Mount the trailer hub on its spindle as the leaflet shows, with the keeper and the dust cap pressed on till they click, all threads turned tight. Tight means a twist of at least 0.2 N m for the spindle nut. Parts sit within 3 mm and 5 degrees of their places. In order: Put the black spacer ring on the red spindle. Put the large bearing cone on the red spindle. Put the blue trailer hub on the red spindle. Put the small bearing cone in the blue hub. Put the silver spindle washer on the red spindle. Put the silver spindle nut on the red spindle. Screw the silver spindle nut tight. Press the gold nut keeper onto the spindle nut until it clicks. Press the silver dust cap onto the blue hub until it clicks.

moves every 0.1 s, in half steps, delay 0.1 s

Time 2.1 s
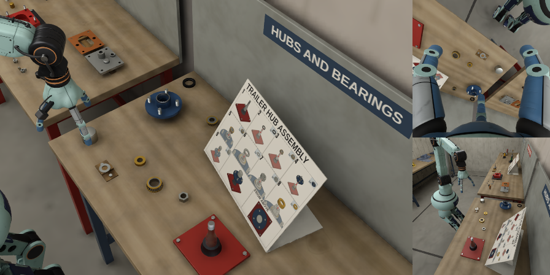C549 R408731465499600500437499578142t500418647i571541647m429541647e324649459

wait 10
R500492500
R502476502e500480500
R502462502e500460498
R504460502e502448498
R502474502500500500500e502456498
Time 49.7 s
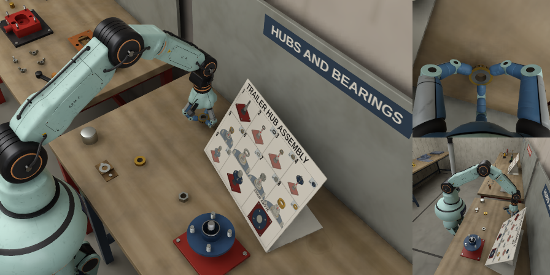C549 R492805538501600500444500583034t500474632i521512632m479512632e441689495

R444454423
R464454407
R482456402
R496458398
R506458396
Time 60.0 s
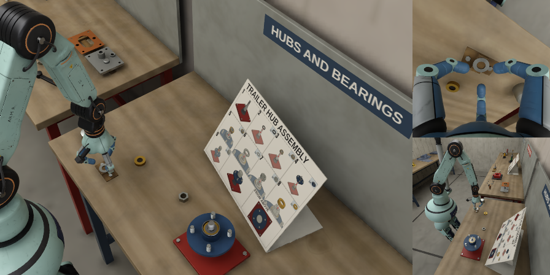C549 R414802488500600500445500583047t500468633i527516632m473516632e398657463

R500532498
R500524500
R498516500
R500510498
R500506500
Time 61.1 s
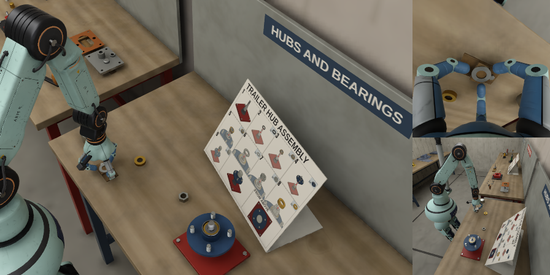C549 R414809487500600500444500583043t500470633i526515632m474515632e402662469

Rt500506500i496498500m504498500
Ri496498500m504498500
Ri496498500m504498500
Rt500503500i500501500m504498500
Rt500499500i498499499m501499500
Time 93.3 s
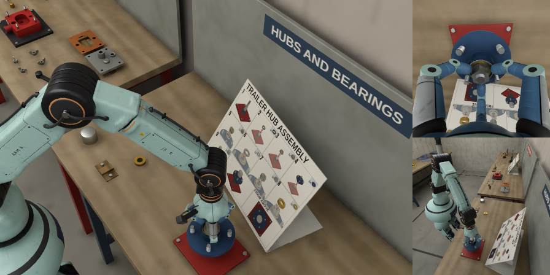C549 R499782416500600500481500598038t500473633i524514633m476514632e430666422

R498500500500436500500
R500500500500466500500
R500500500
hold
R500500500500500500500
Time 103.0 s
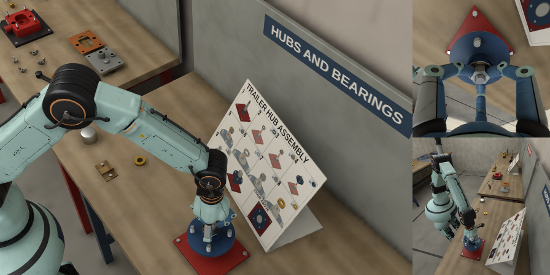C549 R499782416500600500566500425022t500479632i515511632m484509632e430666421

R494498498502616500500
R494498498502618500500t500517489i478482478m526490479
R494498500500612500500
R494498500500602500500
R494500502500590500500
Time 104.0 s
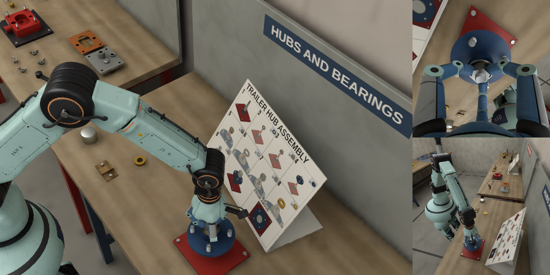C549 R498782416500600500418500443024t500477633i520508633m488511632e430666422

R500500498500530500500i472486476m520487481
R500500498502518500500
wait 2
Rt500515491i476490483m514489487
R500498496500502500500t500505497i491496495m505496496
Rt500499500i501500500m499500500
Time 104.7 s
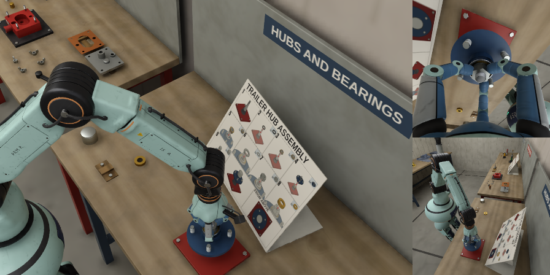C549 R498782416500600500409500458024t500477633i521507633m489512632e430666422

R500494498t500497500i503502500m497502500
R500478498t500495500i505503500m496503500
R498460502500498500500t500489500i509508499m484506500
R484450522500490500500t500492499i506507499m486504500
R467452545500482500500t500497499i503505499m490501500
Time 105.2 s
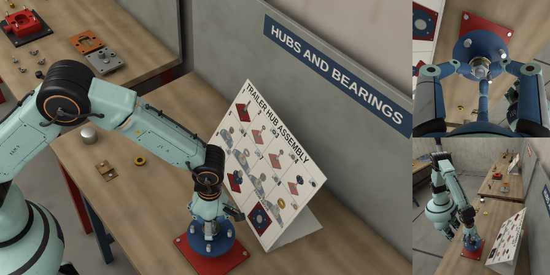C549 R497777416500600500409500458037t500471633i525510633m483515632e427664422

R453474569500476500500
R442502583500472502500t500502500i499501500
R440520587500468502500
R438524589500468500500m499500500
R438526587502470500500
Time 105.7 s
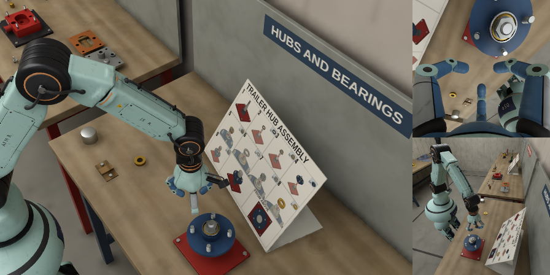C549 R485773435500600499421500439047t500468633i528516633m473516632e417656430

R438530587502468502500
R440532585500468502500
R440532583500470500500
R438534585502470500500
R438536587502468502500
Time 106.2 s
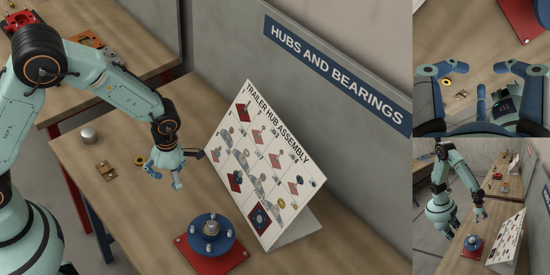C549 R468782458500600499442499418047t500468633i528516633m473516632e412655440

R440538585502468502500
R440542583502470500500
R442542583502470500500
R443544581502470502500
R449542573502472502500
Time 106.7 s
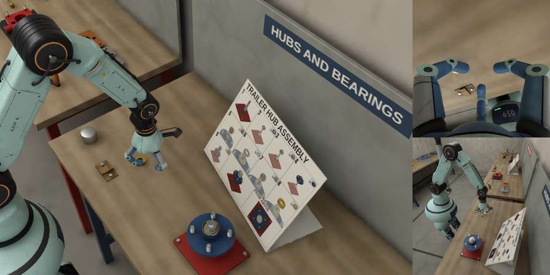C549 R452792481500600499469499405047t500468633i528516633m473516632e411659453

R457540561502476500500
R467536543502482500500
R479528528502486500500
R492516514
hold
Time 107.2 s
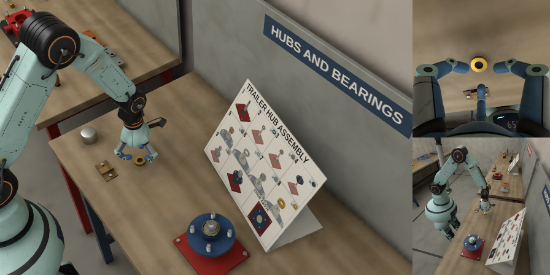C549 R442802496500600500489500401047t500468633i528516633m473516632e411665465

hold
hold
R498520500
R496538500
R498538500
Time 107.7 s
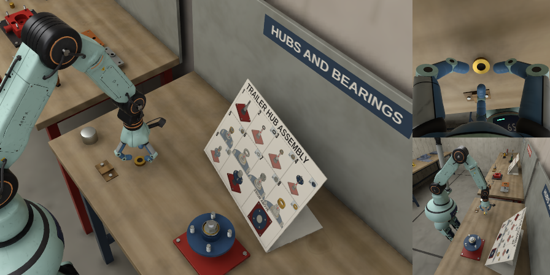C549 R441805496500600500490500401047t500468633i528516633m473516632e412666466

R500530500
R500522498
R500514498
R500506500
hold
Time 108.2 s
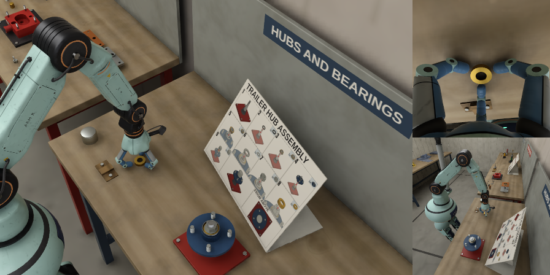C549 R441812496500600500490500401047t500468633i527516632m473516632e415671469

hold
Rt500504500i496498501m504497501
Ri496498500
Ri496498500
Rt500506500i496498500m504498500
Ri496498500m504498500
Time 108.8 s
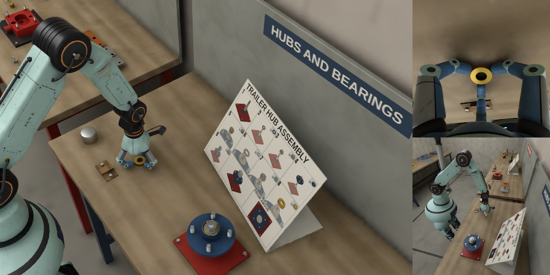C549 R441812496500600500490500401038t500472633i523514632m477513632e415671469

R500502500i496498500m504498500
Rt500499500i500499500m500499500
Rt500502498i496497498m504498498
Rt500505496i492495495m508495495
Rt500507496i489494494m510494494
R500492500m509495495
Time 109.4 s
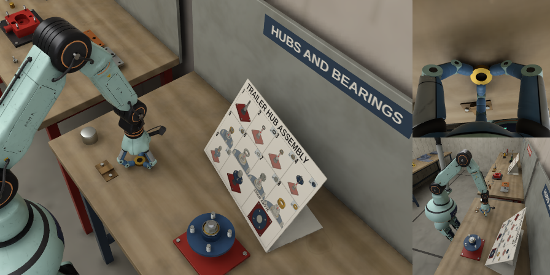C549 R441812496500600500490500401032t500476632i521512632m480512631e415671469

R502476498
R512460482i491494495
R529446461
R543440441
R551442429
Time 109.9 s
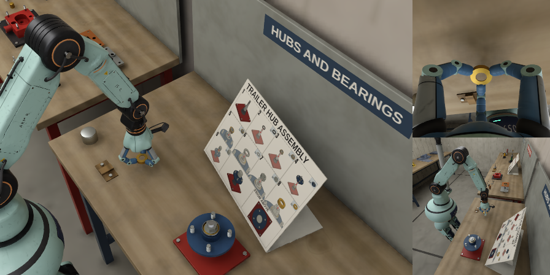C549 R445803490500600501490501401031t500476632i521512631m480511631e413666464

R555448423
R557452421498500500500
R559454419
R560454417
R559458419
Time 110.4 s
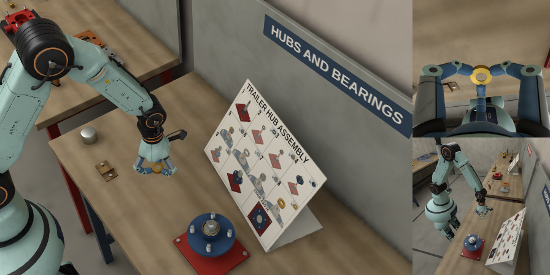C549 R460789469500600501490501401031t500476632i521512631m480511631e413658447

R559458419
R559460419
R560460417
R562462417
R562462417
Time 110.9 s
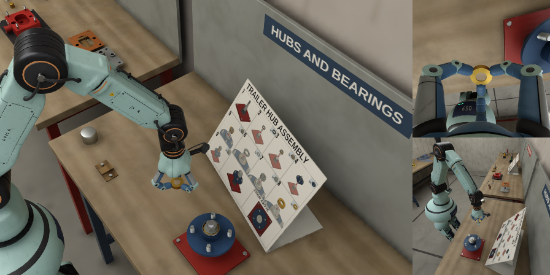C549 R477777446500600501490501401031t500476632i521512631m480511631e414655435

R560464417
R560466415
R557470421
R553472429i492493495
R541480443
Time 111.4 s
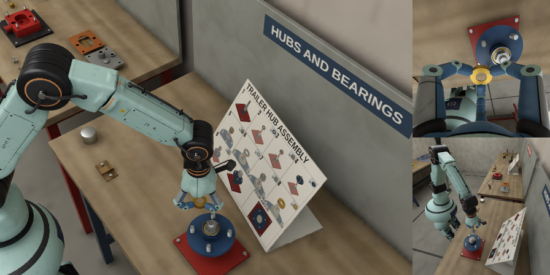C549 R493768424500600501490501401031t500476632i521512631m480511631e419657426

R531488457
R519494472498500500500
hold
R502500498
hold
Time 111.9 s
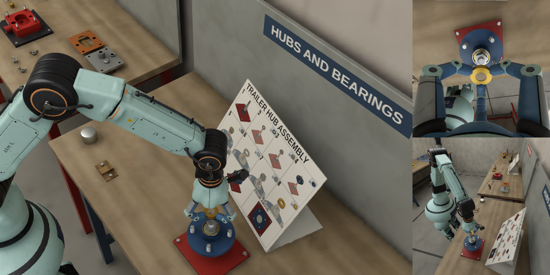C549 R498765416500600500490500400031t500476632i521511631m480511631e423660422

hold
R500520502t500512494i484491490m514492491
R500540502t500518489i477487483m521487484
R500550500i477486482
R500548500m522487483
R500538500
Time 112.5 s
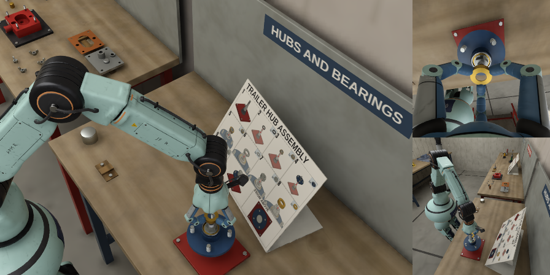C549 R498773416500600500490500401031t500476632i521512631m480511631e426662422

R500526500
R500520500
R500518500
R500518500
R500518500
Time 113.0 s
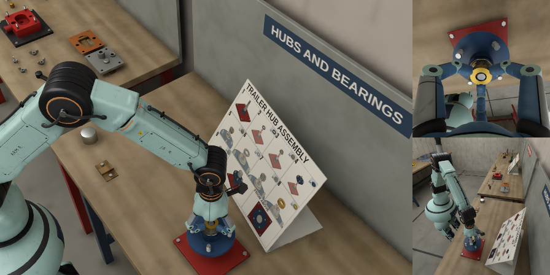C549 R498780416500600500490500401031t500476632i521511631m480511631e429666422

R500518500
R500522500
R500524500i476487482m522487483
hold
Rt500516492i478487485m521488486
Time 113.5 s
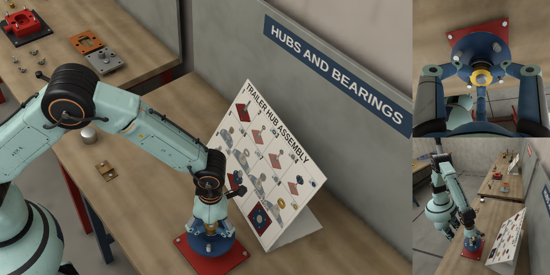C549 R498783416500600500490500401029t500477630i520512629m481511629e430666421

hold
R502514500
R502510500
R500504500
R502498500
R502496500
R502496500t500517490i478487483m522488483
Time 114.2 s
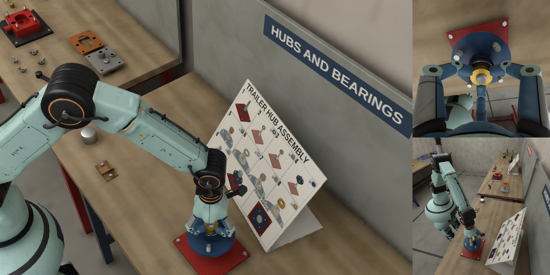C549 R498782416500600500490500400029t500477631i520512630m481511630e430666421

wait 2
R500498500t500509496i487492493m512493493
R500500500t500499500i499500500m501500500
Rt500498500i501501500m499501500
R500496500t500496500i503502500m497502500
R500478500t500493501i508505505m491505504
R498454504t500488510i516509515m484509514
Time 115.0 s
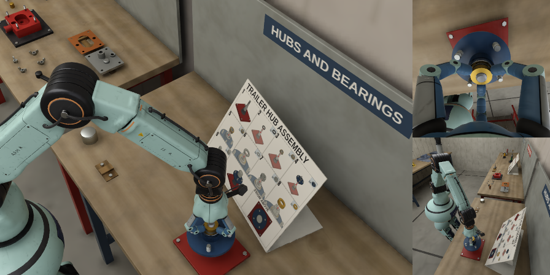C549 R498781416500600500490500401037t500473631i523514632m478513631e430666422

R482440520500496500500t500485515i511506513m488507513
R463440537500494500500i508504508m491505509
R445458557500492500500t500495505
R431480571500490500500
R425496579500488502500
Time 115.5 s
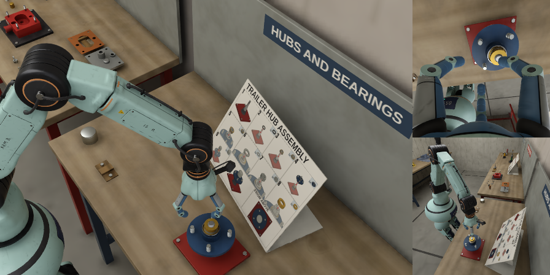C549 R489768426501600500495500400070t500457647i538522646m462522646e419657425

R423504581500488502500t500499500
R425508579500490502500
R425510579502490502500t500499500
R425514577502490502500
R425516577500490500500
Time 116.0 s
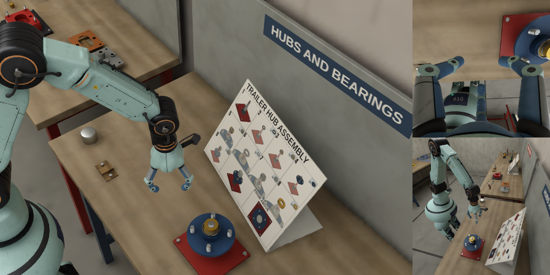C549 R468769447500600500506500400071t500456647i538522646m462522646e406650433

R427518577502490500500
R425518579502490502500
R425520579502488502500
R427520577502488502500
R425522577502490502500
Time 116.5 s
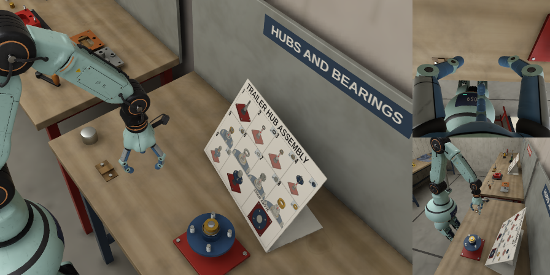C549 R448774469501600499516499401071t500456646i538522646m462522646e398647440

R427522577502490500500
R427524577502490500500
R425524579502490502500
R425526577502490502500
R427528577502488502500
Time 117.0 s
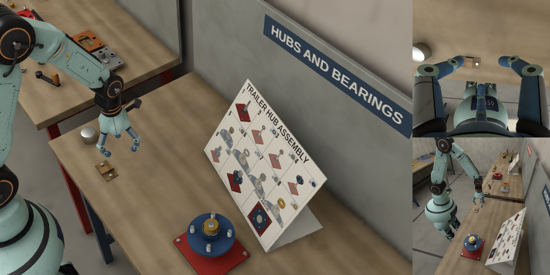C549 R428781489501600499525499403071t500456646i538522646m462522646e393648449

R427528577502488502500
R427530579502490502500
R429532577502490502500
R429534573500490502500
R435532569502490502500
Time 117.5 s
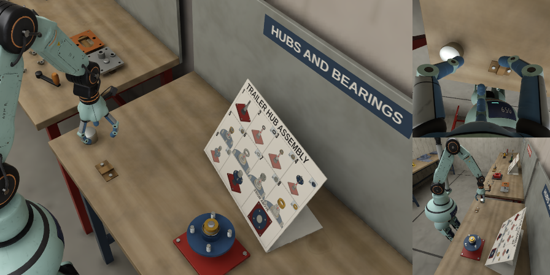C549 R408789510500600499535499406071t500456646i538522646m462522646e390654464

R445530559502492500500
R461528541502494500500
R475524528502496502500
R488514514
hold
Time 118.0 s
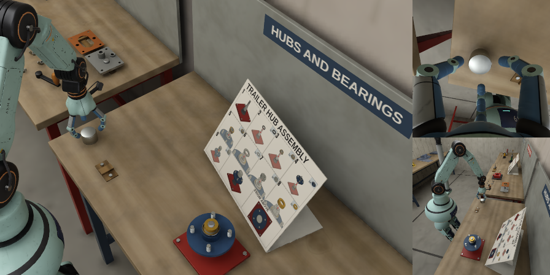C549 R397796522500600500541500409071t500456646i538522646m462522646e386660476

hold
hold
R502524500t500504495i496497494m504497494
R502546498t500505494
R500548500t500505494i496498494m504498494
